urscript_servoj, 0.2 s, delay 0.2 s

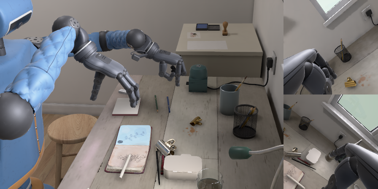R joints 122 32 -73 117 -102 103 -100, 514 -100 278, 0 0 -100, 100 0 0, 96, tips 17 -13 122, 29 106 124, 6 107 125, -18 107 121. L joints 92 55 -66 113 46 -75 56, 654 258 169, 26 0 -97, -97 0 -26, 0, tips 23 -43 81, 23 -47 124, 6 -43 75, -13 -41 67. Torso joints 192. Camera 770 -960 708, -18 88 -43, 98 18 -5
servoj([2.1279, 0.5665, -1.2767, 2.0340, -1.7738, 1.7925, -1.7376]) # right
rq_move(0) # right
set_thumb([0.017, -0.013, 0.122]) # right
set_index([0.029, 0.106, 0.124]) # right
set_middle([0.006, 0.107, 0.125]) # right
set_ring([-0.018, 0.107, 0.121]) # right
servoj([1.6084, 0.9531, -1.1580, 1.9678, 0.8053, -1.3129, 0.9842]) # left
rq_move(255) # left
set_thumb([0.023, -0.043, 0.081]) # left
set_index([0.023, -0.047, 0.124]) # left
set_middle([0.006, -0.043, 0.075]) # left
set_ring([-0.013, -0.041, 0.067]) # left
set_torso([0.192])

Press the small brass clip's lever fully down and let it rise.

servoj([1.6095, 0.9515, -1.1576, 1.9671, 0.8063, -1.3146, 0.9836]) # left
rq_move(163) # left
set_thumb([0.018, -0.013, 0.121]) # left
set_index([0.028, -0.093, 0.126]) # left
set_middle([0.006, -0.072, 0.115]) # left
set_ring([-0.014, -0.054, 0.104]) # left
